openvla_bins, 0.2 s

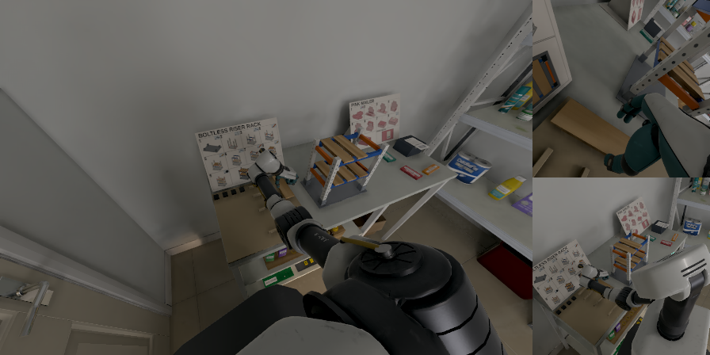R 95 31 891, 0 70 71, 92 -28 27, 60, tips 15 9 124, 24 84 125, 6 84 125, -10 40 66, -21 40 59. Base. Camera 712, 0 -70 -71

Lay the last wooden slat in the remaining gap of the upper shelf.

127 136 136 128 128 128 161 128 128 128 128 128 128 128 128 128 128 128 128 128 128 128 128 128 128
